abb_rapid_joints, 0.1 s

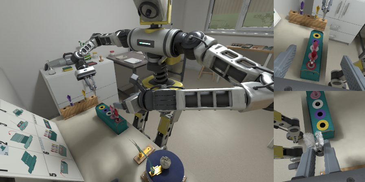R joints 64 82 -79 119 -62 57 -66, 343 -218 944, 1 66 -75, 100 -1 0, 15. L joints 45 70 -58 122 -51 46 -67, 349 106 1001, 1 -91 -42, -100 -2 0, 80. Torso joints 428. Base. Camera 601 463 1294, -58 -64 -50, -72 69 -4
T_ROB_R: MoveAbsJ [63.9,81.9,-78.7,119.3,-62.2,56.6,-66.3], vmax, fine, tool0;
T_ROB_R: g_MoveTo 15.2;
T_ROB_L: MoveAbsJ [44.8,70.1,-58.2,122.0,-51.3,45.6,-66.6], vmax, fine, tool0;
T_ROB_L: g_MoveTo 80.2;
Set_torso [428.3];
Set_base [0.0,0.0,0.0];

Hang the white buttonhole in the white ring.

T_ROB_R: MoveAbsJ [65.2,74.5,-79.5,121.0,-68.1,54.0,-57.1], vmax, fine, tool0;
T_ROB_R: g_MoveTo 12.3;
T_ROB_L: MoveAbsJ [44.8,70.1,-58.2,122.0,-51.3,45.6,-66.7], vmax, fine, tool0;
